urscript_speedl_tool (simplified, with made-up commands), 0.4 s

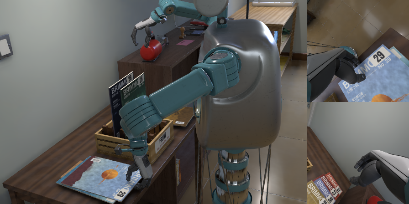R -90 451 1703, -17 99 3, -97 -17 17, 30, tips 15 24 125, 21 69 126, 4 69 126. L -129 817 1088, -52 81 27, -72 -59 37, 25, tips 15 -27 124, 22 -66 125, 4 -67 125. Base. Camera 842, -3 41 91, 100 6 0

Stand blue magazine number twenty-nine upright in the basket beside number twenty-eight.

right: speedl(in_tool([0.000, 0.000, 0.000, 0.00, 0.00, 0.00]), a=5)
right: rq_move(174)
right: set_thumb([0.000, 0.000, 0.000])
right: set_index([0.000, 0.000, 0.000])
right: set_middle([0.000, 0.000, 0.000])
left: speedl(in_tool([0.001, 0.006, 0.004, 0.00, 0.00, 0.00]), a=5)
left: rq_move(203)
left: set_thumb([0.000, -0.011, 0.000])
left: set_index([-0.001, 0.010, 0.001])
left: set_middle([0.000, 0.008, 0.000])
set_base([0.000, 0.000, 0.000])
